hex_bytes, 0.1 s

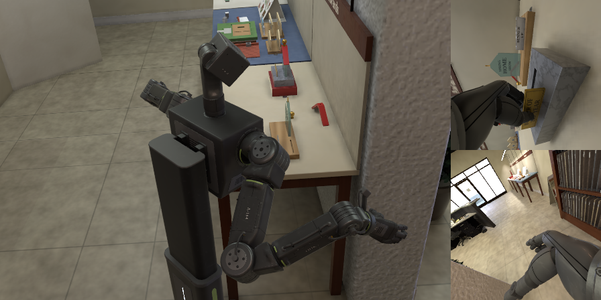R 387 931 995, 35 47 81, 80 30 -52, 81, tips 13 -10 103, 18 89 104, 3 90 105, -11 90 102, -24 88 86. L -85 1184 1943, 4 70 71, -99 10 -3, 0, tips 12 -34 105, 20 -45 106, 6 -47 105, -9 -36 47, -19 -36 43. Base. Camera 1246, -4 55 83, 100 7 0

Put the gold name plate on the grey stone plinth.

7FE8047FD800800800000800800800800800800800800800800800800800800800800800800800800800FFF7F983380D8067E68078067DF80D800800800800800800800800800
